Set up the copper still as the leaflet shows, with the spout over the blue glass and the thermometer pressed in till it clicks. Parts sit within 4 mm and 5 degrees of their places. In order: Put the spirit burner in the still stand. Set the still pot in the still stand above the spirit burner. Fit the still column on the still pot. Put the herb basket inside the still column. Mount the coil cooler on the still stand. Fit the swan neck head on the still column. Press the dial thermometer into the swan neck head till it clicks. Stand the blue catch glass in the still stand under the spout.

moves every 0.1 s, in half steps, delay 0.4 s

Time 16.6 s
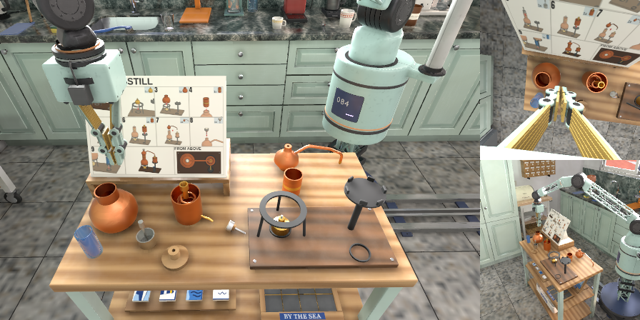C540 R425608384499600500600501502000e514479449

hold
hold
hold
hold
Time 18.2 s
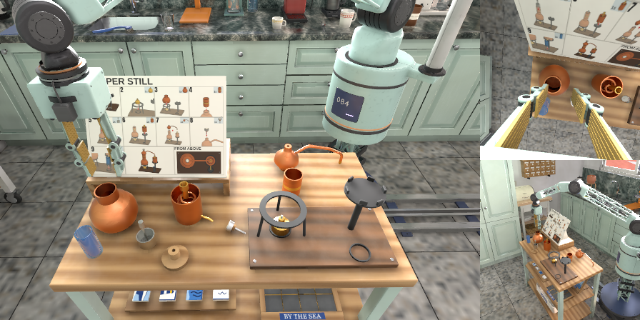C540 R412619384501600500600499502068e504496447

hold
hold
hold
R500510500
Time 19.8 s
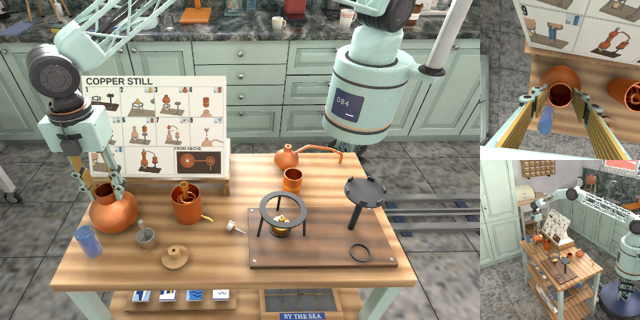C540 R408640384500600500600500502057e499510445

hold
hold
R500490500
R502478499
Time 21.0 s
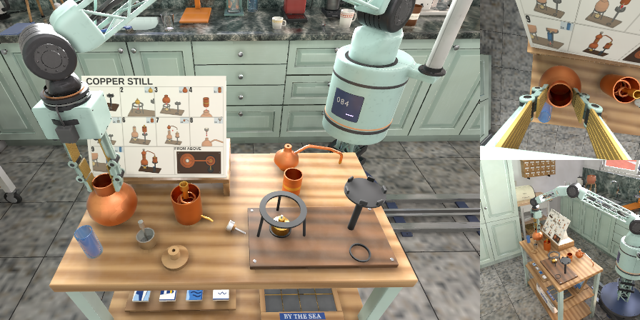C540 R412628382500600500600500502057e503501445

R581434468
R590442471
R599454478
R603464485
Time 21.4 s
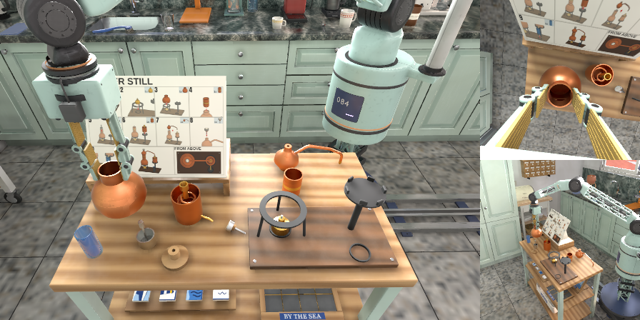C540 R425610374499600500600501502057e513485443

R607478492
R610486497
R610496501
R610502504
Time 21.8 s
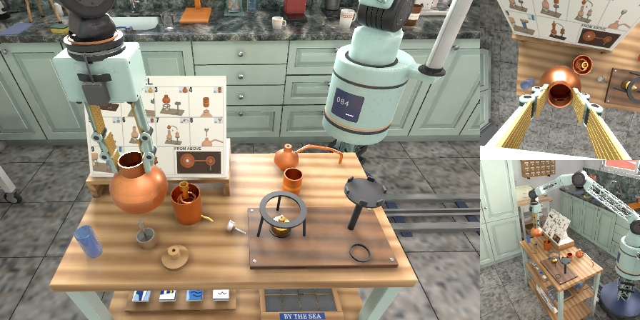C540 R443598368498600500600502502057e526470442

R609508507
R608510509
R608514512
R608518512
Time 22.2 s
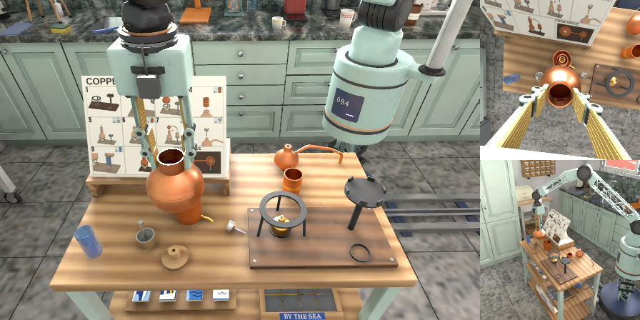C540 R466595367498600499600502502057e540456443

R606520513
R606522513
R603522512
R602526511
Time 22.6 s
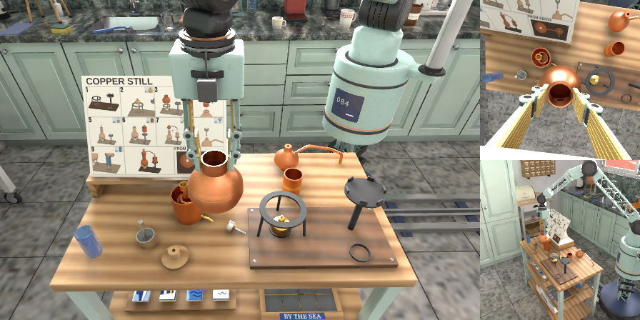C540 R489598369498600499600502502057e553446444

R590526509
R572526510
R546522507
R524518504
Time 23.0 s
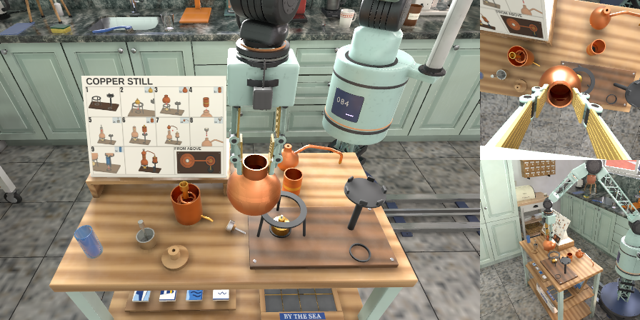C540 R512603371498600499600502502057e564440443

R507510500
hold
hold
hold
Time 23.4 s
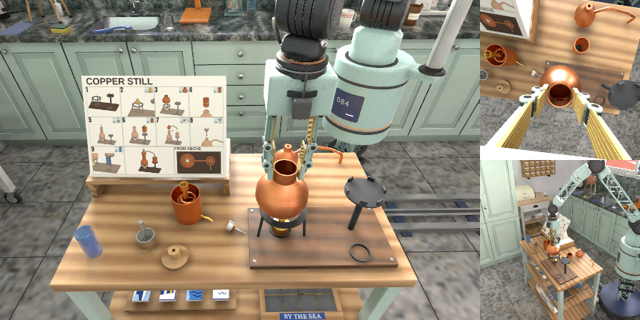C540 R527609373499600500600501502057e571438441

R502500499
R502506499
R500512500
R500516500
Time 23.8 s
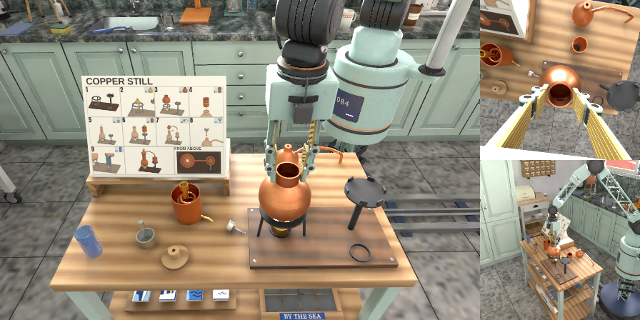C540 R528611373500600500600500502057e570439440

R500514500499500498500
R500512500499500498517
R500506500
R500502500
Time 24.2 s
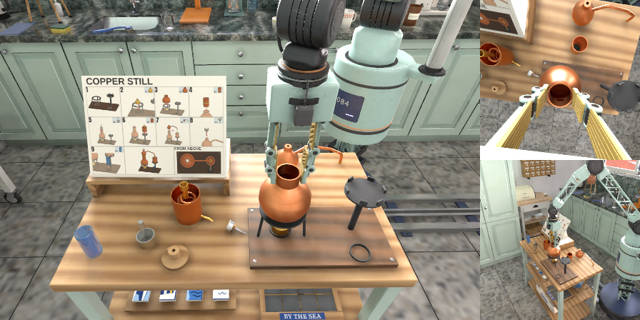C540 R528613373500600500600500502057e570440440

hold
hold
hold
hold
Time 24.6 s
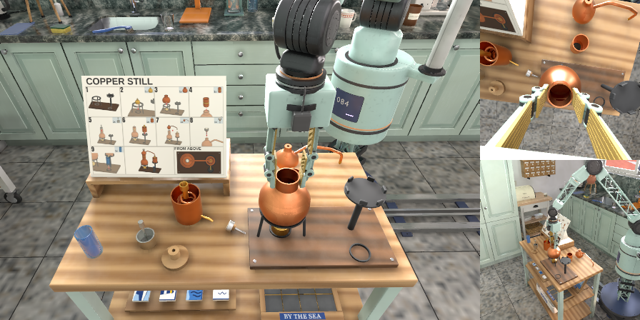C540 R528615373501600500600499502057e568441438

hold
R500486500
R501470502
R502450508
R506444517500500500508
R515458547
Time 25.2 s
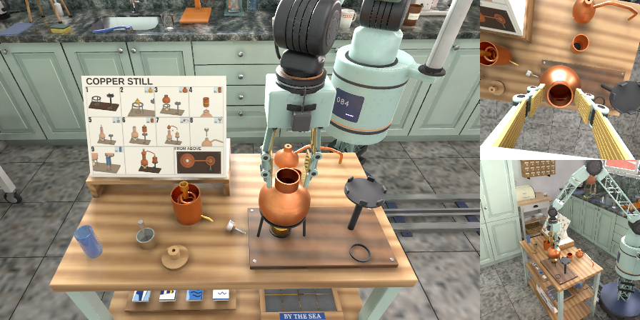C540 R528615373501600500600499502074e568441439

R525482576
R530508596
R531526602
R529548599503500501500
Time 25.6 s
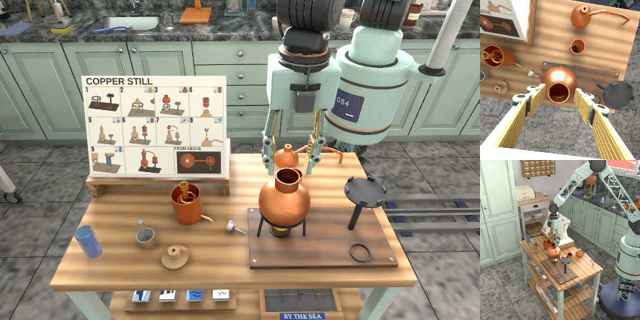C540 R529605376500600499600500502074e571436444

R529566590
R525586572
R516598553
R511602533
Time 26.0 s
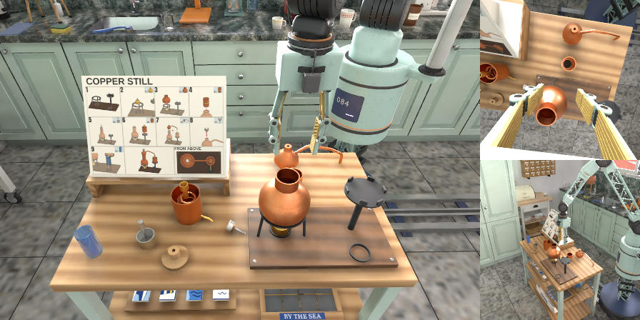C540 R535608396500600498600500502082e574428454

R507592519
R503568510
R502544503
R501518502
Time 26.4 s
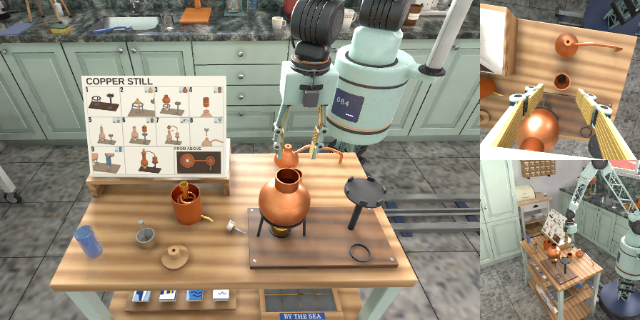C540 R540627410500600499600500502082e569432451

hold
hold
hold
hold
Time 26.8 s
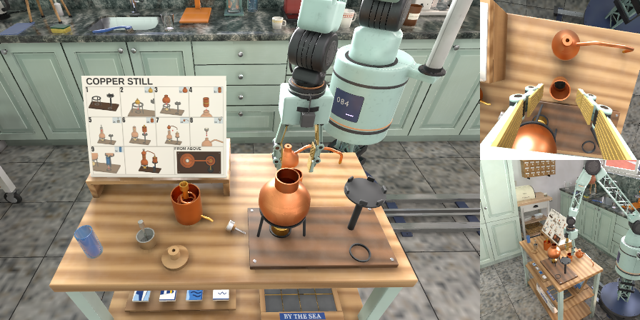C540 R541639412500600500600500502082e562442441

R500506500
R499514498
R499528498
R500536500
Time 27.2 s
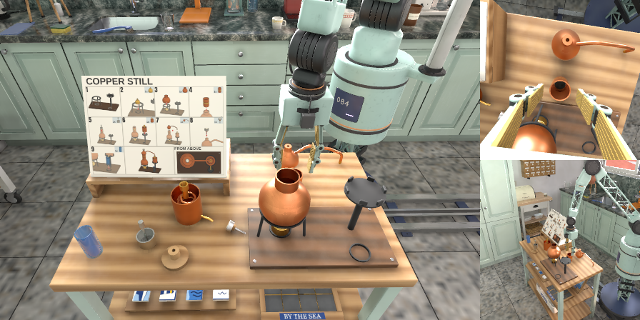C540 R541640412500600500600500502082e562443441

R500542500
R500540500500500500460
R500532500500500500460
R500520500498500501460
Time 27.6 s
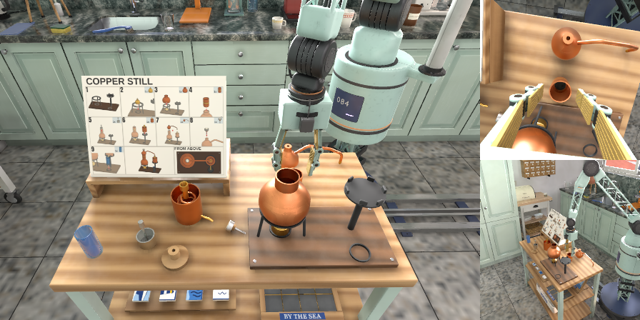C540 R541644411500600500600500502082e560445439

R501508502
R501502502500500500460
R500500500500500500460
R500500500500500500490
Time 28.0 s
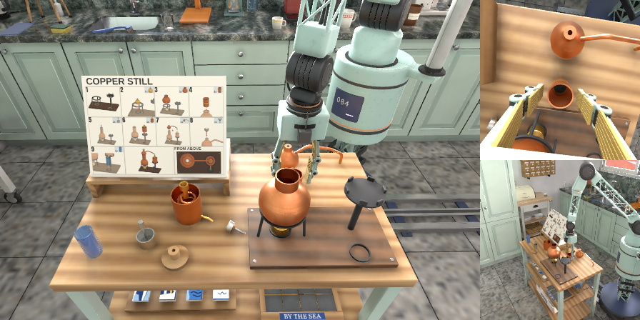C540 R540651411500600500600500502079e557452434

R500500500500500500490
R500500500500500500490
hold
hold
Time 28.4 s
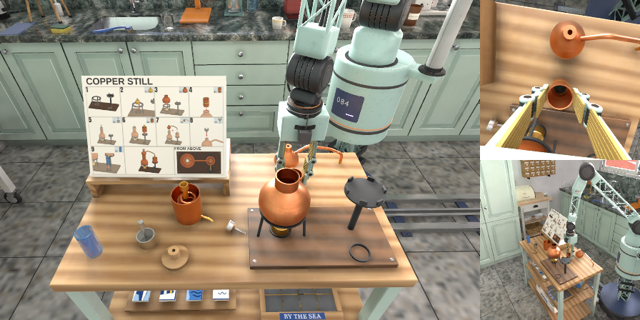C540 R541652412500600500600500502057e556452433

R500490500
R500478500
R500454500
R499434498
R500412496
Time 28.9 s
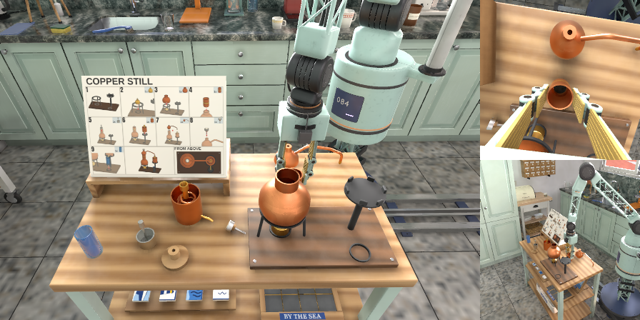C540 R541652412500600500600500502057e556452433

R498400492
R497394490
R497394488
R495396480
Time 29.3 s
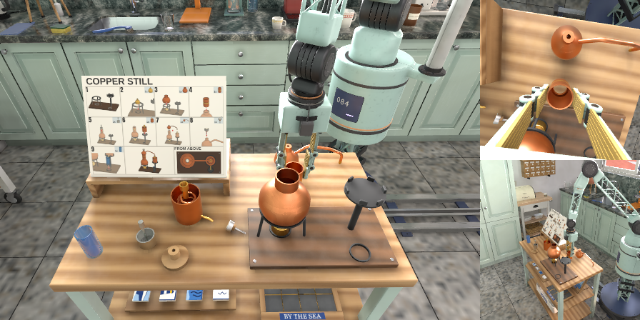C540 R541643412500600500600500502057e560445439

R492396475
R487400463
R485406453
R479420438
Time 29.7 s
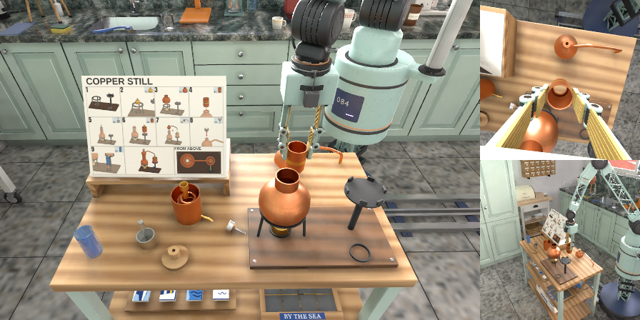C540 R540622410499600499600501502057e570431452

R475436424
R470460411
R470482404
R471506413
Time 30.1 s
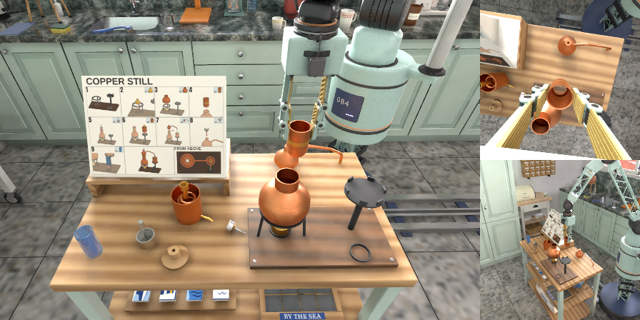C540 R538600403500600500600500502057e579422462

R475516428
R483516449
R490512468
R496506486
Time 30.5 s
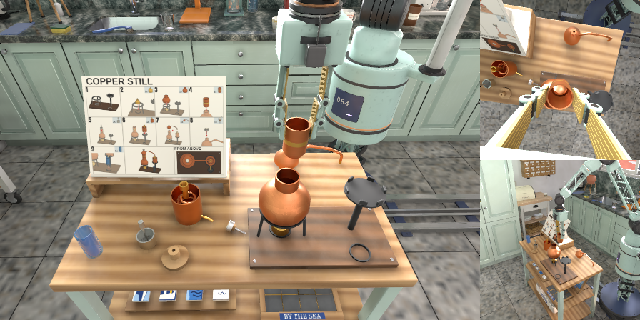C540 R532590385501600501600499502057e578425457

hold
hold
hold
R500506500
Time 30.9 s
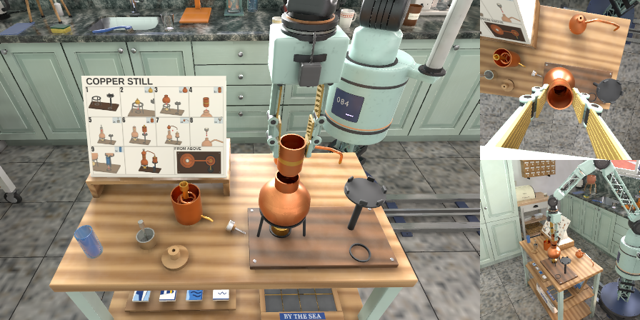C540 R529593374500600501600500502057e575431449

R499512498
R499518498
R500520500
R500520500
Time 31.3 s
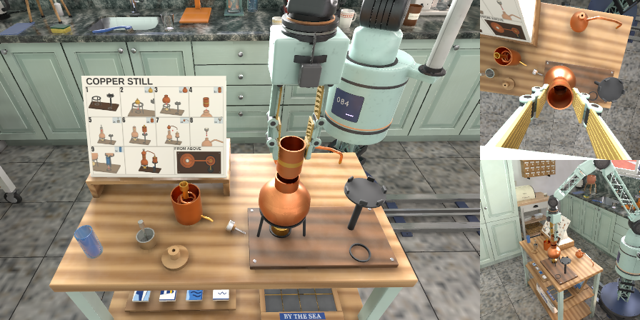C540 R528593373500600500600500502057e575431449

R500516500498500501517
R501508502
R501502502500500500500
hold
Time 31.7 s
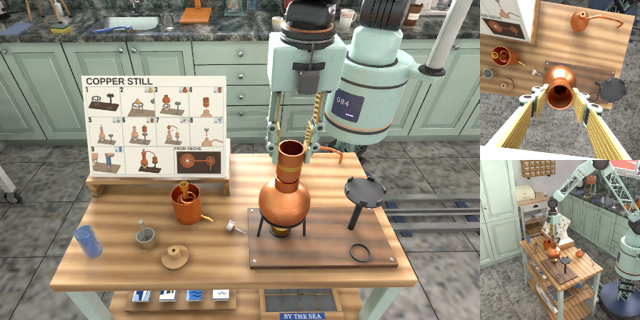C540 R528597373500600500600500502057e574432447

hold
hold
R500488500
R500474500
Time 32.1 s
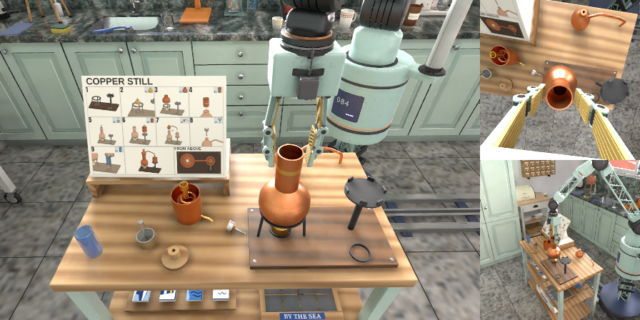C540 R528599373500600499600500502074e574433446

R500454500
R495444499
R472446496
R443456495500500500466
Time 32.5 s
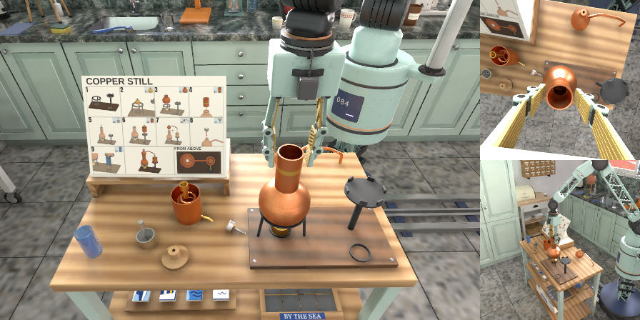C540 R528599373500600500600500502074e574433447

R416478492
R399492491
R392512488
R391528489
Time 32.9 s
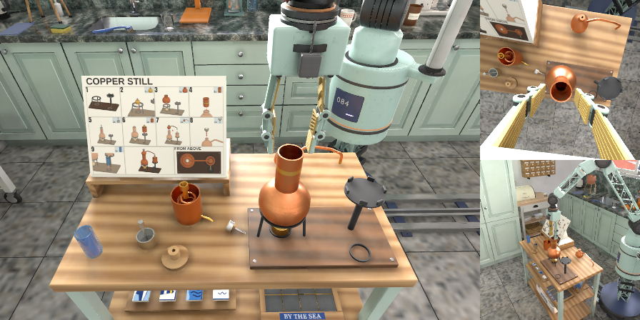C540 R526588373499600499600501502074e576429451

R395542489
R398550489
R401554490
R402558492
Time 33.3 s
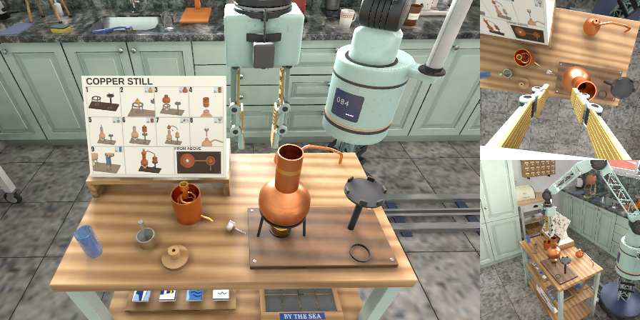C540 R507585371501600500600499503050e565435450

R403562491
R406564491
R408566490
R408566490
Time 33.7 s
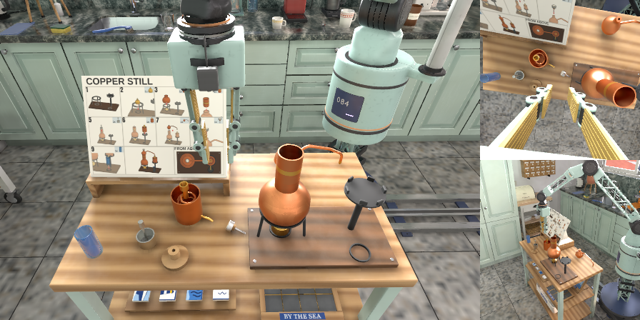C540 R486594369501600500600499502040e550447444

R408570490
R411572493
R414576493
R420578492
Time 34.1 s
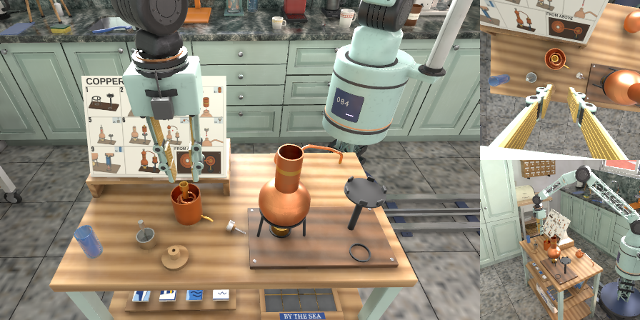C540 R466606367502600500600498502040e536462439

R430580493
R446574495
R467558496
R485540498
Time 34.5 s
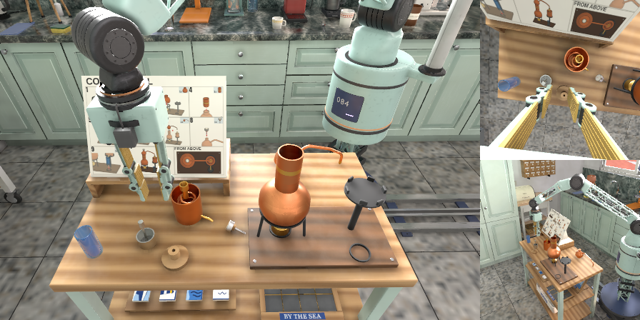C540 R448621365502600500600498502040e523481436

R495518499
R497508499499500503500
hold
hold
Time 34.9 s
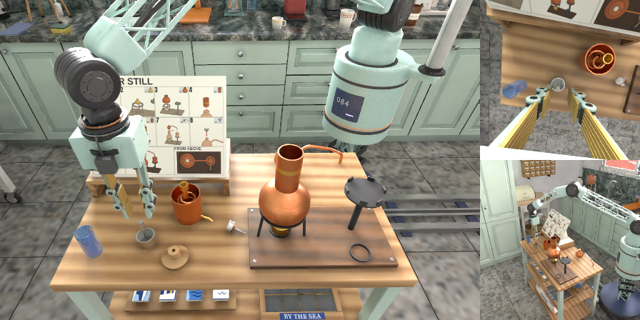C540 R437635364501600500600499502040e514497433

R500508500
R500516500
R500532500
R500538500500500500460
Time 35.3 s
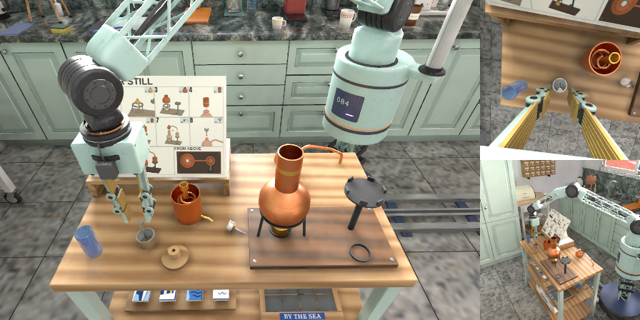C540 R436638364500600500600500502040e514498433

R500536500
R500524500
R500510500
hold
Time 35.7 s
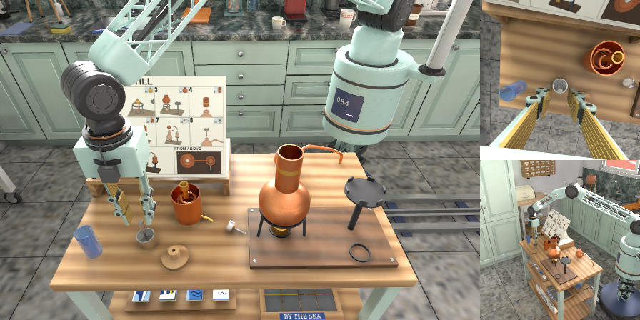C540 R436641364500600500600500502040e514499432

hold
hold
hold
hold
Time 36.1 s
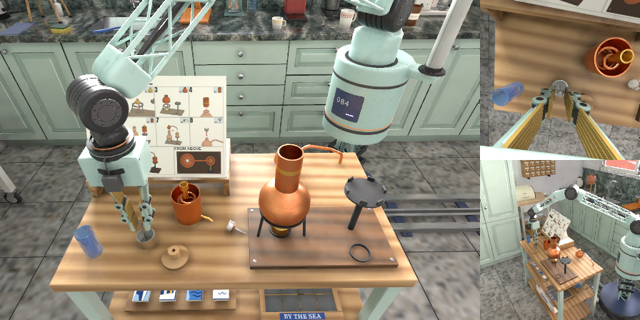C540 R436646364500600500600500502016e513503431

R500488500
R503474501
R513450502
R524432502
R543416505
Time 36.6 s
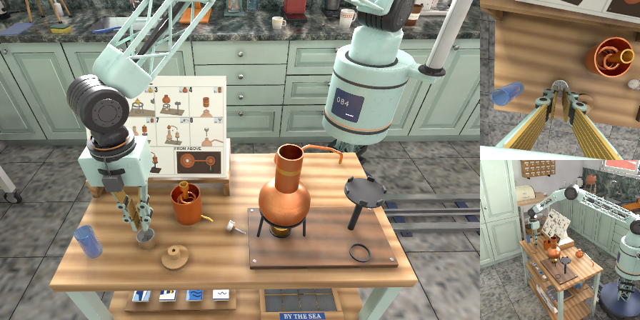C540 R436646364500600500600500502012e513502432

R555406506
R564404506
R567406506
R570410507
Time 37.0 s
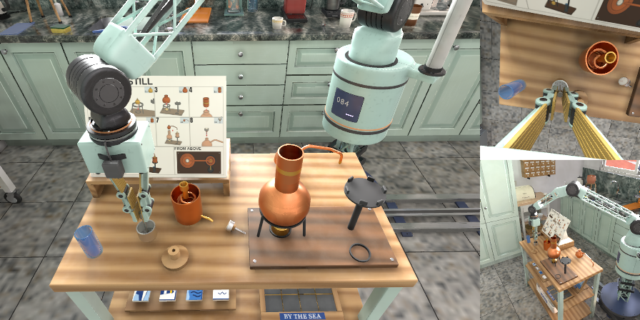C540 R439635364499600499600501502012e516494433

R571410509
R572408508
R572410508
R574412507
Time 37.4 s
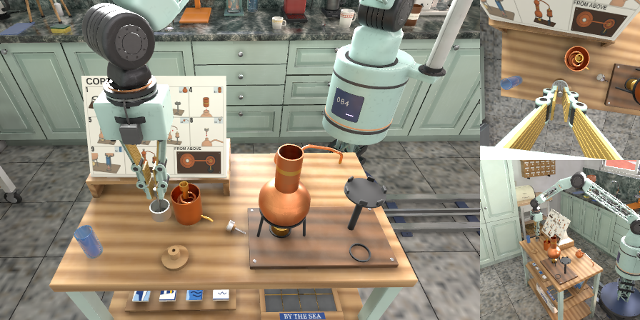C540 R453615366498600499600502502012e527474437

R577414507
R580416508
R584420508
R589426507
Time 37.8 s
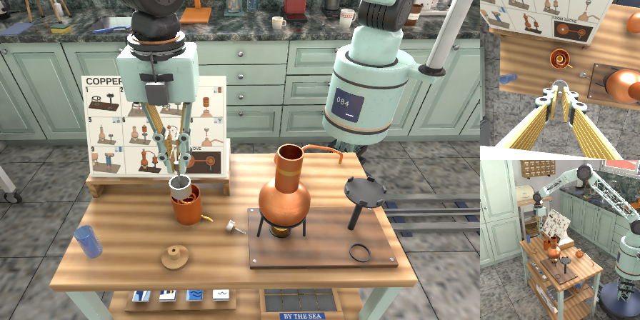C540 R468596367498600499600502502012e539457442

R592434510
R599444510
R604454510
R608468509
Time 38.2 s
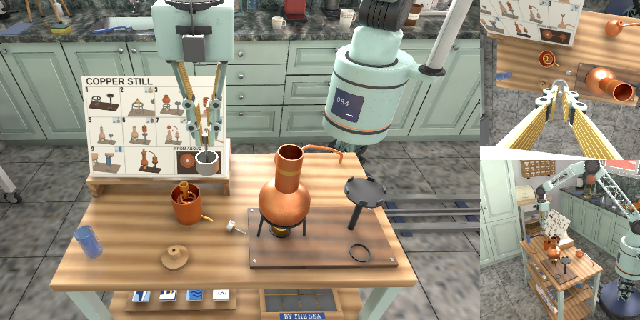C540 R485579369498600499600502502012e553442448

R609484511
R599502510
R584514508
R557516505
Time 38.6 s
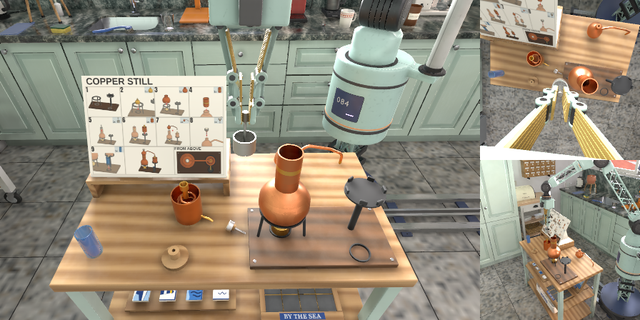C540 R506568371498600499600502502012e568430455

R535512504
R515506502
hold
hold
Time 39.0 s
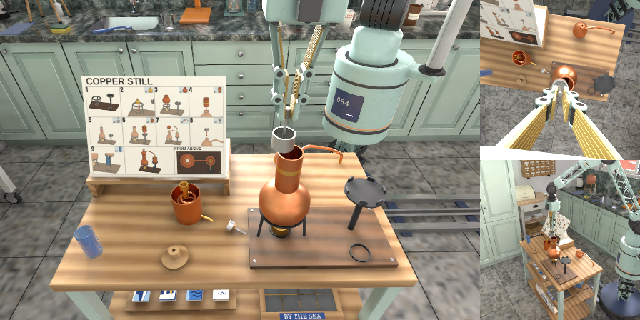C540 R525569373498600499600502502012e580423459

hold
R501506497
R501512497
R501520497
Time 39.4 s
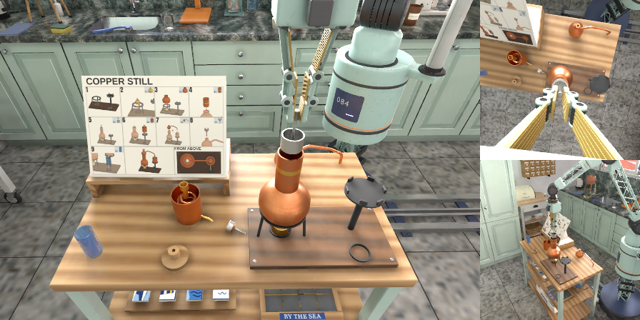C540 R528570373500600500600500502012e582423459

R500524500
R500530500
R500538500
R500546500
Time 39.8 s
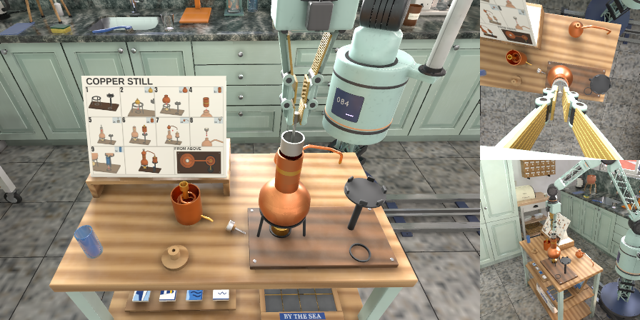C540 R528571373500600500600500502012e581423458

R500552500
R500548500
R500538500
R501526502
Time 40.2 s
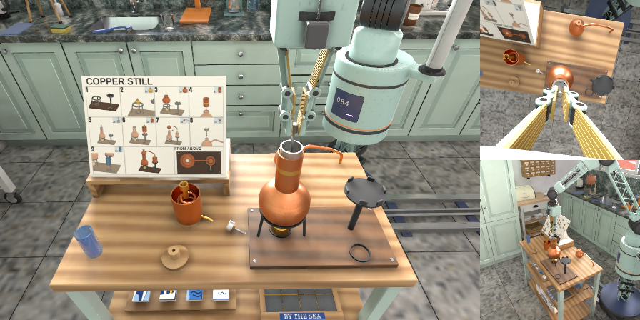C540 R528579373500600500600500502012e579425455

R500520500500500500515
hold
hold
R501498502
